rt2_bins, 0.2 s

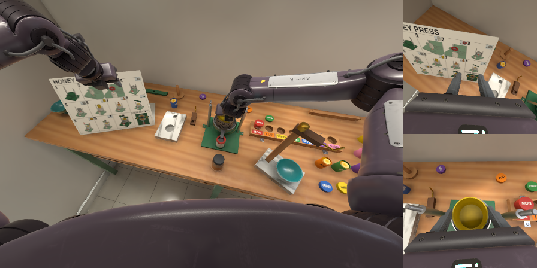R 574 -147 147, 58 -9 -81, -15 -99 0, 83. L 603 338 307, 55 12 -83, 21 -98 0, 39. Base. Camera 126 -2 655, 54 -2 -84, -4 -100 0

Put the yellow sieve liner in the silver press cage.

0 128 128 128 128 128 128 39 128 128 128 128 128 128 165 128 128 128
